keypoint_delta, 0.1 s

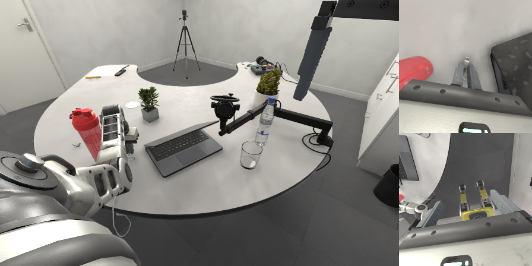R 169 88 163, 0 100 0, 77 0 -64, 110. L -305 540 574, 0 99 15, 100 0 1, 11. Camera 571, 0 61 79, 100 0 0

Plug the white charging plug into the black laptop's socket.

R500500500 L501502500500500496511500504
